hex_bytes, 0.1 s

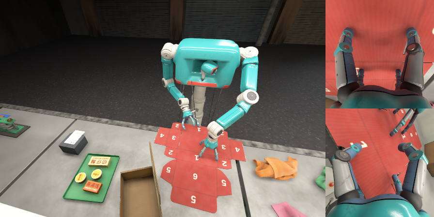R 214 811 792, 24 52 -82, -96 1 -28, 100, tips 0 -57 123, 57 0 123, 0 57 123, -57 0 123. L 295 826 580, 0 100 0, 86 0 52, 126, tips 0 74 123, 73 0 123, 0 -73 123, -74 0 123. Base. Camera 1619, -1 62 78, 100 1 0

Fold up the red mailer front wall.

8A47F57A17FF7B07FF3488008008008008008008008008008008008008008008008008008000EE800800800800800800800800800800800800800800800
